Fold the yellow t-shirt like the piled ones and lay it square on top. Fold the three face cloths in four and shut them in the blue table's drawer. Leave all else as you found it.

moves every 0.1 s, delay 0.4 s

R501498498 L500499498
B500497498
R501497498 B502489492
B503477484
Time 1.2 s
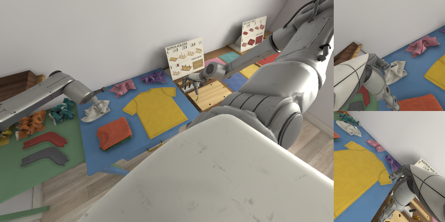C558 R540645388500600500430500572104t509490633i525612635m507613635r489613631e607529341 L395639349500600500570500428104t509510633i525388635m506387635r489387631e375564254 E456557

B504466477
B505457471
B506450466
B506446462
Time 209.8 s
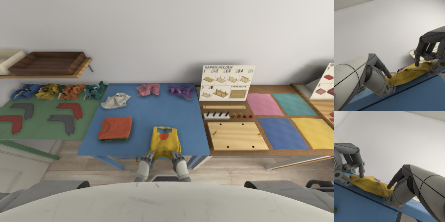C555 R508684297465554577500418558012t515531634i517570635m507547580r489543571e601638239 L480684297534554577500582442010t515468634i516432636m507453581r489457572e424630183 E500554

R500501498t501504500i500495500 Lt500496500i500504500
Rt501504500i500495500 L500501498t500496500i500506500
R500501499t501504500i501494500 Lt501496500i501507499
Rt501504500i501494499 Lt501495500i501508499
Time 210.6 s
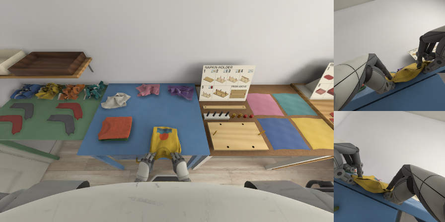C555 R508685296465554577500418558000t517539634i517559636m507547580r489544572e601638239 L480685296534554577500582442000t516462635i517437637m507453580r489457571e424630183 E500554

Rt501509499 Lt501492498i501510497
Rt501509498i501492498 Lt501487496i502517495m500500498r500500498
Rt502515495i503485495m500500497r500500497 Lt502481493i504524492m500500496r500500497
Rt503521492i504478492 Lt503478492i505526491r500500497
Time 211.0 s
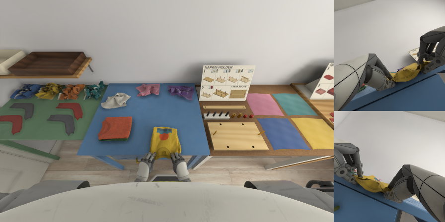C555 R508685296465554577500418558000t517540636i518558636m507547580r489544572e601638239 L480685296534554577500582442000t517459636i517437637m507453580r489457571e424630183 E500554

Rt503522491i504477491m500500496r500500497 Lt503479492m500500497r500500497
Rt503522492m500500497r500500497 Lt503479492m500500497r500500497
Rt503523491m500500497r500500497 Lt503478492m500500497r500500497
Rt503523491m500500497r500500497 Lt503478492m500500497r500500497
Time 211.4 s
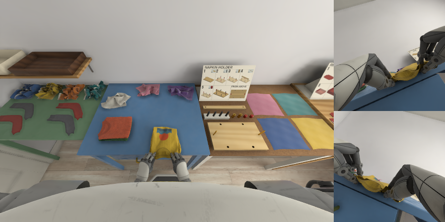C555 R508685296465554577500418558000t517542636i518559637m507547580r489544571e601638239 L480685296534554577500582443000t517457635i517437637m507453579r489457570e424630183 E500554

Rt503523491m500500497r500500497 Lt503478492m500500497r500499497
Rt503523491m500500497r500501497 Lt503478492m500500497r500499497e507500497
Rt503523492m500500497r500501497 Lt503478492m500500497r500499497e520499492
Rt503523492m500500497r500501497 Lt503478492m500500497e529497490
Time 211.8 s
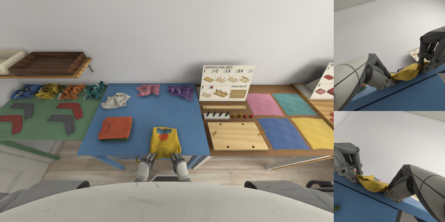C554 R508685296465554577500418558000t517542636i518558636m507547575r489544567e600638239 L480685296534554577500582443000t517457636i517438637m507453574r489456566e424630183 E500554

Rt503523492m500501497 Lt503478492m500499497r500499498e532497491
Rt503522491r500501498 L499501499500499500500t503478492e532497492
R499499500t503522491m500501498 L499500500t503478492m500499499r500498499e530497494
R500491502498500500500t503522491m500501499r500502499 L499493501498500500500t503478492e522494492
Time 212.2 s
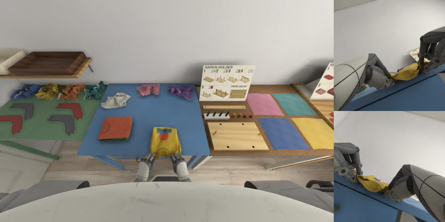C555 R508685296465554577500418558000t517542636i518558636m507547571r489545563e601638239 L480685296534554577500582443000t517457636i517438637m507453571r489455562e427629182 E500554

R500482504496500500500t503523492 L498484504496500500500t503478492e512492489
R500477506496500500500t503523492 L498479506495500500500t502479492e507492489
R501477508496500500500t503523492 L498477508495500500500t502479492e505493491
R501477510495501500500t503522492 L498477509495500500500t502479492e506494493
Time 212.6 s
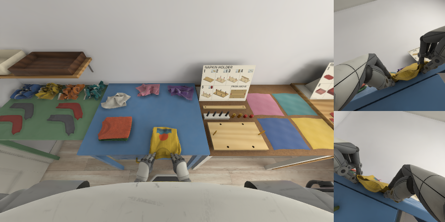C554 R508685296465554577500418558000t517542635i518557636m507548568r489546560e600638239 L480685296534554577500582443000t517457636i517438637m507452568r489454560e439628178 E500554

R500478511495501500500t503522492 L499478510495499500500t502479492e507496495
R499479511494500500500t503522492 L500479511494499500500t502479492e509497497
R500479512493500500500t503522492 L500478512493500500500t502479492e511498499
R500479513491500500500t503522492 L499479513491500500500t502479492
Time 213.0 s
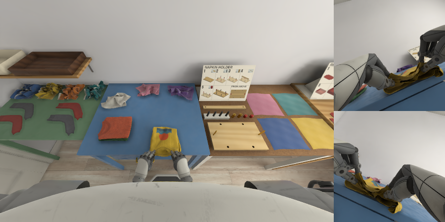C554 R508677298465559573500422563000t517542636i518558636m507549568r489547560e605635238 L479677298534559573500578437000t517456635i517438637m507452568r489453560e443625174 E500554

R499479514490500500500t503522492 L499480514490500500500t502479492
R499480515491500500500t503522492 L499480515491500500500t502479492
R500481516492500500500t503522492e501498509 L499480516491500500500t502478492
R499482517492500500500t503522492e500499512 L500482517491500500500t502478492e507510515
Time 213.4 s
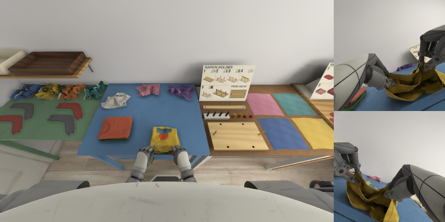C555 R508668303466566567500428570000t517542636i518557636m507549568r489547560e609633239 L479668303534566568500572430000t517456635i517438637m507452568r489453560e447624173 E500554

R500482518491501500500t503522492e498500514 L500483518491500500500t502478492e501514519
R499484518490501500500t503522492 L499484519491500500500t502478492e497517524
R499484519490500500500t503522492 L499484519490499499500t502478492e493519529
R499485520489500500500t503522492 L499485520489499500500t502478492e489522536
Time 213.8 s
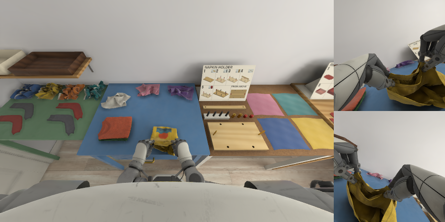C555 R508660309466574557500439579000t517542636i518557636m507549568r489547560e610632240 L479660309534575557500561421000t517457636i517439637m507452568r489453560e452625176 E500554

R500486521488500499500t503522492 L499487521488500500500t502478492i504524491e485524543
R499488521488500499500t503522492 L499488522487500500500t502478492e482523549
R499489522488500500500t503522492 L499489522487500500500t503478492e481521554
R499489522488501500500t503522492 L499489522488500500500t503478492e480518556
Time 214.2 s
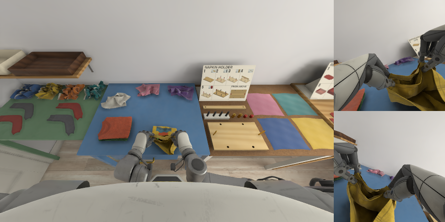C555 R508654316465582546500451587000t517542636i518557636m507549568r489547560e609632247 L479654316534582546500549413000t517457636i517439637m507452568r489453560e451632186 E500554

R499489522489501499500t503522492 L499490522489500500500t503478492e479515558
R499490522490500499500t503522492 L499490522489500500500t503478492e479510558
R500491522490500499500t503522492 L499491522490500500500t503478492e479506559
R500491522490500500500t503522492 L499491522490500500500t503478492e479502558
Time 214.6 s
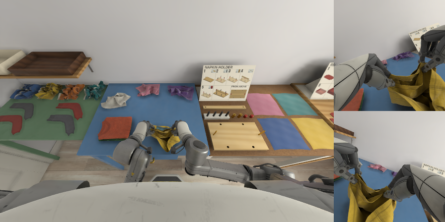C555 R508649325465589530500468595000t517542636i518557636m507549568r489547560e608630259 L479649325534589531500532405000t517457636i520439637m507452568r489453560e444642205 E500554

R500492522490500500500t503522492 L499492522490500500500t503478492e479498557
R500492523490500500500t503522492 L499492523490500500500t503478492e480494556
R500493522491500500500t503522492 L499493522491500500500t503477492e482492551
R500495514494500499500t503522492 L499494514494501500500t503477492e488493534
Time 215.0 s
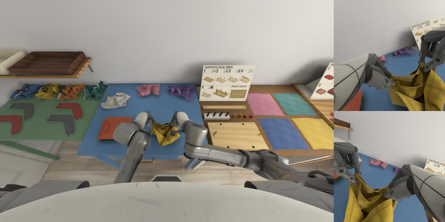C555 R508646334466593516500483599000t517542636i518557636m507549568r489547560e606627273 L479646334534593516501517401000t517457636i520439637m507452568r489453560e435647229 E500554

Rt503522492 L500497504t503477492e495497514
R500497499t503522492 Lt503477491
Rt503522492 Lt503477491
Rt503522492 L500499499t503477491
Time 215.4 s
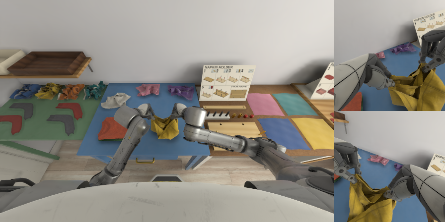C555 R508643343466594502500498600000t517542636i518557636m507549568r489547560e605621284 L479643343534594502501502400000t517458636i520440637m507452568r489453560e427645251 E500554

Rt503522492 Lt503477491
Rt503522492 Lt503477492
Rt503522492 Lt503477492
Rt503522492 Lt503477492
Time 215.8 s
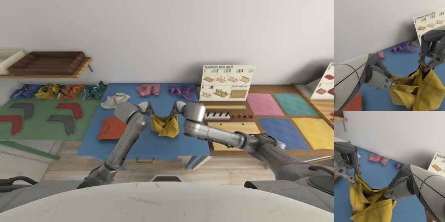C555 R508642344466594500500500600000t517542636i518557636m507549568r489547560e604620286 L479642344534594500500500400000t517458636i520440637m507452568r489453560e426644255 E500554

Rt503522492 Lt503477491
Rt503522492 Lt503477491
Rt503522492 Lt503477491
Rt503522492 Lt503477491
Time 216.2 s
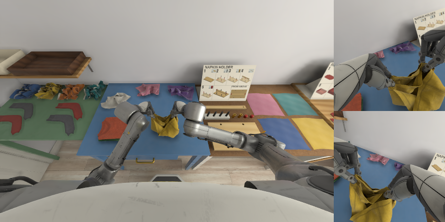C555 R508642344466594500500500600000t517542636i518557636m507549568r489547560e604620286 L479643344534594500500500400000t517458636i520440637m507452568r489453560e426644255 E500554

Rt503522492 Lt503477492i501524491
Rt503522492 Lt503477492
Rt503522492 Lt503477492
Rt503522492 Lt503476491
Rt503522492 Lt503476491
Rt503522492 Lt503476491
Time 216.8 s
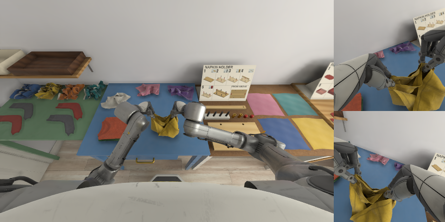C555 R508642344466594500500500600000t517542636i518557636m507549568r489547560e604620286 L479643344534594500500500400000t517458636i520440637m507452568r489453560e426644255 E500554

Rt503522492 Lt503476491
R500500504499500500500t503522492 L500500504499500500500t503476491e496497509
R500502512496500501500t503522492 L500502513495500500500t503476491e488492524
R499505519493500501500t503522492 L499504520493500500500t503476491e488490532
R499506522492500500500t503522492 L498505522492500500500t503476491e495491531
R500505522492500500500t503522492 L499506521492500500500t503476491e502492527
R500505520492501500500t503522492 L500506520492500500500t503476491e504491526
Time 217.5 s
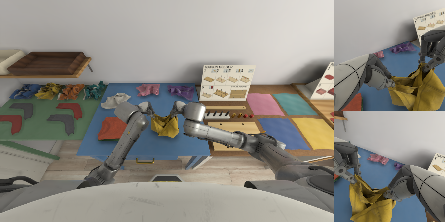C555 R508642345466594499500500600000t517542636i518557636m507549568r489547560e604620287 L479643345534594500500500400000t517459636i520441637m507452568r489453560e425644256 E500554

R500506519492501500500t503522492 L500506520493500500500t503476491
R500507519492500500500t503522492 L499507520492499500500t503475491
R500509519492500500500t503522492 L499508520492499500500t503475491
R500509520492500500500t503522492 L500508520492500500500t503475491
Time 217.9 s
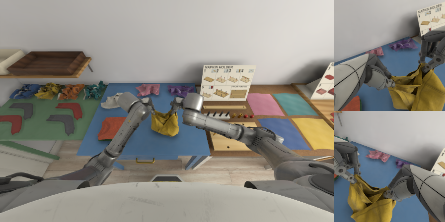C555 R508645353466593489500512599000t517542636i518557636m507549568r489547560e603616292 L479645353534593488500488401000t517459636i520441637m507452568r489453560e423640268 E500554

R500509519492500500500t503522492 L500509519492500500500t503475491
R500510518491500500500t503522492 L500510518492500500500t503475491e502487525
R500511518491500500500t503522492 L500511517492500500500t503475491e495484526
R500512518492501500500t503522492 L499512518492500500500t503475491e494483526
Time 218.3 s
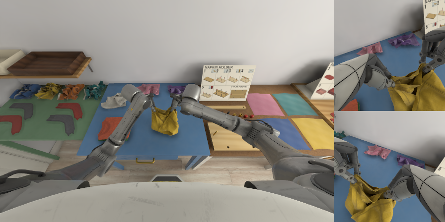C555 R508649362466591477500524597000t517542636i518557636m507549568r489547560e599613299 L479649362534591477500476403000t517459636i520442637m507452568r489453560e425636278 E500554

R500512517493501500500t503522492 L498512518492499500500t503475491e500485523
R500513517494500499500t503522492 L499513516493499500500t503475491
R500514515494500499500t503522492 L500513515495500500500t503475491
R500515514495500500500t503522492 L500514514495500500500t503475491
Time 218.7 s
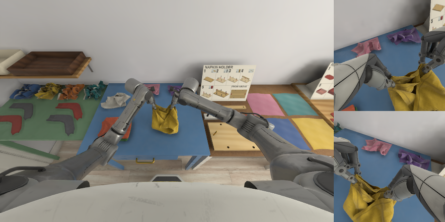C555 R508654369465587465499537593000t517542636i518557636m507549568r489547560e594609305 L479654369534587465500463407000t517459636i520442637m507452568r489453560e425631288 E500554

R500515513495500500500t503522492 L500515514495500500500t503475491
R500516513495500500500t503522492 L500516513495500500500t503475491
R500517513495500500500t503522492 L500517512495500500500t503475491
R500517512495501500500t503522492 L500517512495499500500t503475491
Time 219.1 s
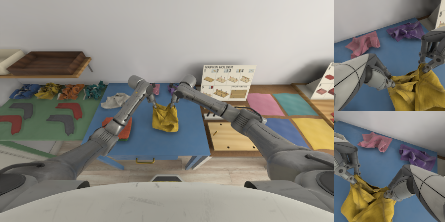C555 R508659376466583456500547588000t517542636i518557636m507549568r489547560e587607310 L479659376534583456500453412000t517459636i520442637m507452568r489453560e427625296 E500554

R500517511495501499500t503522492 L500517511495499501500t503475491
R500518510495500499500t503522492 L499518510495500501500t503475491
R500518510495500499500t503522492 L500518509495500500500t503475491
R500518509495500500500t503522492 L500519509495500500500t503475491
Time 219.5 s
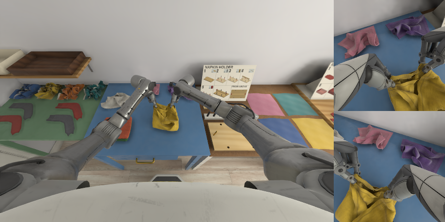C555 R508667382465579449499555584000t517542636i518557636m507549568r489547560e580605314 L479667382534579449500445416000t517459636i520442637m507452568r489453560e431620303 E500554

R501514506497500500500t503522492 L500514506497500500500t503475491
Rt503522492 L500506502t503475491
Rt503522492 Lt503475491
Rt503522492 Lt503475491
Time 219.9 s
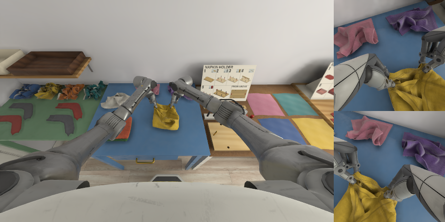C555 R508675387465574442500562579000t517542636i518557636m507549568r489547560e568602318 L479675387534574442500438421000t517460636i520442636m507452568r489453560e437613310 E500554

Rt503522492 Lt503475491
Rt503522492 Lt503475491
Rt503522492 Lt503475491
R500498497t503522492 L500497497t503475491
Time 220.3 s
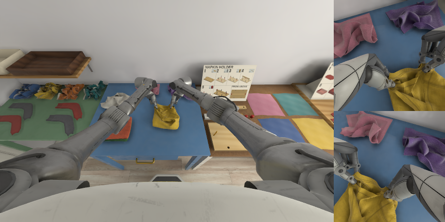C555 R508679388465572440500564577000t517542636i518557636m507549568r489547560e561600320 L479679388534572440500436423000t517460636i520442636m507452568r489453560e441609314 E500554

Rt503522492 Lt503475491
Rt503522492 L500498497t503475491
Rt503522492 Lt503475491
Rt503522492 Lt503475491
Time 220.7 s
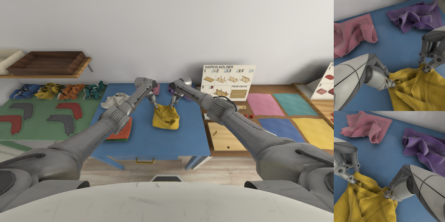C555 R508679389465572440500564577000t517542636i518557636m507549568r489547560e561600320 L479679389534572440500436423000t517460636i520442636m507452568r489453560e441609314 E500554

R500498498t503522492 Lt503475491
Rt503522492 Lt503475491
Rt503522492 Lt503475491
Rt503522492 Lt503475491
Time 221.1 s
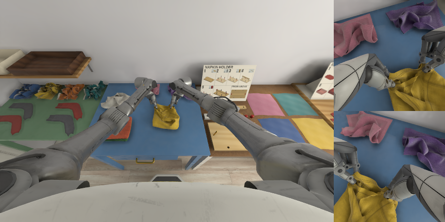C555 R508679388465572440500564577000t517542636i518557636m507549568r489547560e561601320 L479678388534572440500436423000t517460636i520442636m507452568r489453560e440610314 E500554

R501498497t502520493i503481493m500500501r500499501 L500498497t503478492i501519492m500500501r500501501
R501498496t502513496i502489496m500499506r500498505 L500498496t502485495i500511496m500501506r500502505
R501498496t500503498i500498499m500498509r500496508 L500498495t501495498i498502499m500502509r500503508
R501498496t500499499i500503500m500500507r500497508 Lt500499498i498499499m500500507r500501506
R501497496499500499500t501502498i500502499m500500507r500499506 L500498497499500500500t500497498i498501498m500500507r500501506
Rt501503498i500505499r500500504 Lt501498498i499500498r500501504
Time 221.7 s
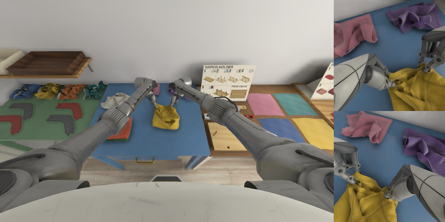C555 R508678388466572440500564577000t517542636i518557636m507549568r489546561e562601320 L479678388534572440500436423000t517460636i520442637m507452568r489454561e440610313 E500554

R500497499501500500500t501505499i500502498 L500497499501499500500
R500496501503499500500t501502499i500502498 L499496500503499500500t500499499i499500499
R501495504505499500500t499497500i499505499 L499495504505500500500t500502499i499497499
R500494507506500500500t499494500i499506499 L500495508507501500500t500504499i499496499
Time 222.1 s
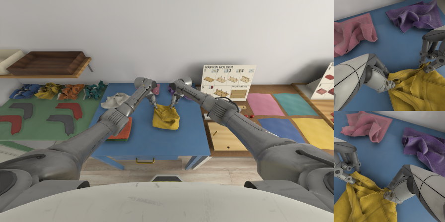C555 R509678387466572440500564576000t517540635i518558636m507548578r489543570e563601319 L479678387534572439500435424000t517460635i517439636m507453578r489456569e439611313 E500554

R500493508508501500500t499493500i499507500 L500493508508500500500t499505499i498495499
R500491505510500500500t499494500i499503501 L500491505510500500500t499504500i499496500
R501486501512500500500t499493500i499504501 L500486501512500500500t499506501i499495501e485511488
R500480497514500501500i499503501 L500479498514500500500e480513485
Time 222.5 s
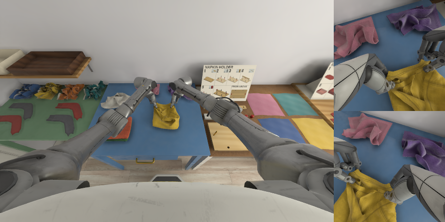C555 R509677389467575443500561580000t517541634i517563634m507547580r489543571e564601319 L479677389534575443501440420000t517461634i517437635m507453580r489457571e438612312 E500554

R500476495514500501500t499494500i500505501 L500476496514500500500t499506501i500494501e481514484
R500476495514500501500e525504491 L500476495513500500500
R500479496513499500500t499496500i500504500e520502493 L500479496513503500500
R501485495510497498500t500498500 L498484496512508501500
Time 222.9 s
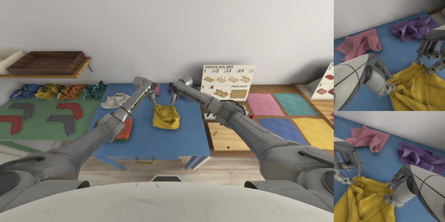C555 R509673392467583455500547588009t516533634i516569635m507548580r489543571e571604317 L479673392534583456501453412009t516467634i516432635m507453580r489457571e434616308 E500554

R504489493509495497500t500497500i500503500 L496489493511512502500t500503500i500498500
R506490491509495497500t500499500i500502500 L493490492510513503500t500502500
R509490489509495497500t500496500i500504500 L490491489510513503500t500503500i500498500
R511490487508495497500t500499500i500501500 L487490487510514503500t500501500
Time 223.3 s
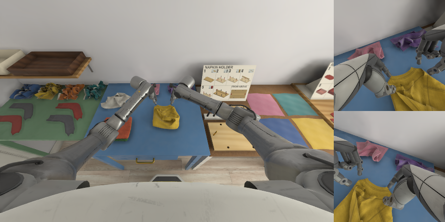C555 R509664392467590472499529596016t515528634i517573635m507548580r489543571e583606313 L479664392532590472498471404016t515471634i517427636m507453580r489457571e426622301 E500554

R514491485508495497500t499496500i499504500 L485490485510514503500t499503500i499497500
R514491485508495497500t500499500i500501500 L483491485510513502500t500501500i499499500
R515492485507496497500t500496500i500504500 L483492485509512502500t500503500i500497500
R515492485507496497500t500499500i500501500 L483492485508511502500t500500499i500499500
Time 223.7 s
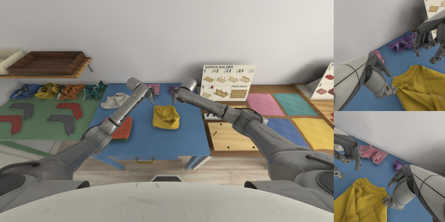C555 R512660388474595483493516598021t514525634i517576635m507548580r489543571e590607309 L475660388524595482480486403019t515474634i517425636m507453580r489457571e419624296 E500554

R515493485507496497500t500497500i500503500 L483493485508510502500t500503500i500497500
R515493485507496497500 L483493485508510502500t500503500i500497500
R511495488505497498500i500501500 L487494488506508502500
R505498494 Lt500502500
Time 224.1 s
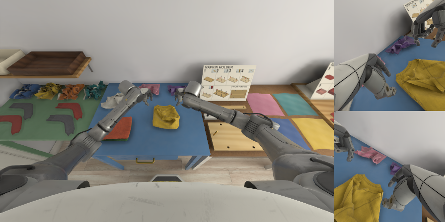C555 R519657383479597492488505599025t514522634i517579635m507547580r489543571e599609303 L468657383517598492463499407022t514476634i516423636m507453580r489457571e408625289 E500554

hold
hold
hold
hold
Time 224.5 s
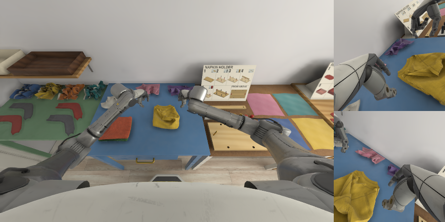C555 R524654379483598500483497598028t514521634i517581635m507547580r489543571e606609298 L461654379513599500451507413027t514479634i516419636m507453580r489457571e398624283 E500554

R495500494500503499500t500501500 L504502500500507500500
R491503491500506498500i500499500 L509506502500514500500
R488505489500507498500t500504500i500497500 L511508504499517501500
R488505490499507498500t500501500i500499500 L510508504499517501500
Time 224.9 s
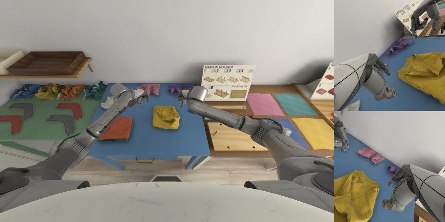C555 R524655378483598500483497598028t514520634i517581635m507547580r489543571e607609297 L461655378514599500451506413027t514479634i516419636m507453580r489457571e398624283 E500554

R488504490499506499500t500503500i500498500 L510507504500517500500
R489504490500506499500t500507499i500493499m500500497r500501497e486507501 L511507503499516500500t500499500i500501500
R490504490500507498500t500501500i500499500m500499500r500501500 L511507503499516501500
R490504490500507498500t500498500m500500501r500500501 L510506503499517501500
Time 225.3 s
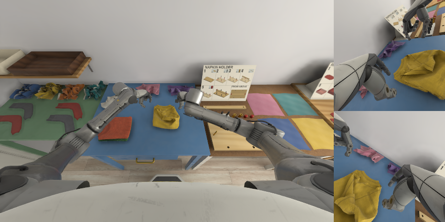C555 R520656375485599501491498600025t514523634i517579635m507547580r489543571e603612296 L465658380512599496435505424027t514479634i516419636m507453580r489457571e397621287 E500554

R490505491500507498500t499496501 L509507503499517500500
R490505492499507498500 L509507503499517500500t500499500i500501500
R491505492499507498500 L509507502499516501500
R492505493500507498500t500501500i499499500 L508506502500516501500
